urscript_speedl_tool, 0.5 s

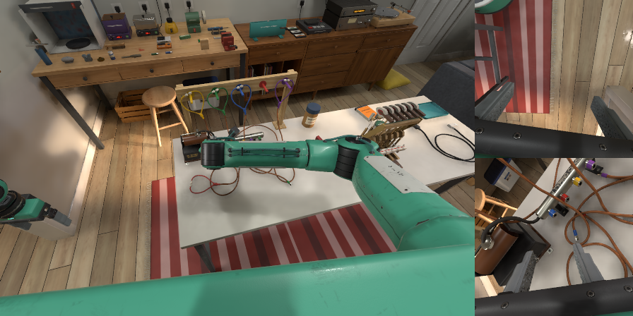R -69 591 487, -2 76 65, 87 33 -37, 54. L -592 615 219, 0 100 0, -99 0 -10, 110. Base. Head -6 52. Camera 691, 0 79 61, 100 0 0

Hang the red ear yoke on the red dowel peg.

speedl(in_tool([-0.106, 0.028, -0.024, -0.88, -0.26, 1.10]), a=5) # right
rq_move(130) # right
speedl(in_tool([0.000, 0.000, 0.000, 0.00, 0.00, 0.00]), a=5) # left
rq_move(0) # left
set_base([0.000, 0.000, 0.000])
set_head([0.00, 0.00])
